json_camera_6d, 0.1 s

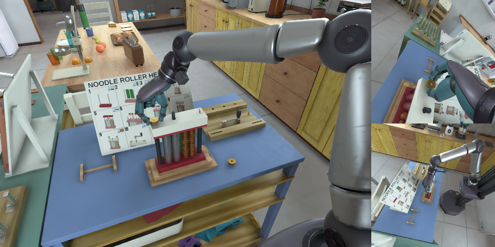R -98 -15 678, 4 79 61, -99 12 -9, 23, tips 14 27 124, 24 65 126, 6 65 125, -10 40 66, -21 39 59. Base. Camera 645, -3 -79 -61
{"arm": {"position": [-0.098, -0.015, 0.678], "rotation": [0.140, 0.599, -0.788, -0.989, 0.119, -0.085], "gripper": 0.023, "thumb": [0.014, 0.027, 0.124], "index": [0.024, 0.065, 0.126], "middle": [0.006, 0.065, 0.125], "ring": [-0.010, 0.040, 0.066], "little": [-0.021, 0.039, 0.059]}, "base": [0.000, 0.000, 0.000]}

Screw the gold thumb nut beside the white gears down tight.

{"arm": {"position": [-0.097, -0.014, 0.678], "rotation": [-0.409, 0.566, -0.716, -0.912, -0.225, 0.344], "gripper": 0.006, "thumb": [0.017, 0.045, 0.119], "index": [0.022, 0.057, 0.123], "middle": [0.006, 0.058, 0.122], "ring": [-0.010, 0.040, 0.064], "little": [-0.021, 0.039, 0.056]}, "base": [0.000, 0.000, 0.000]}
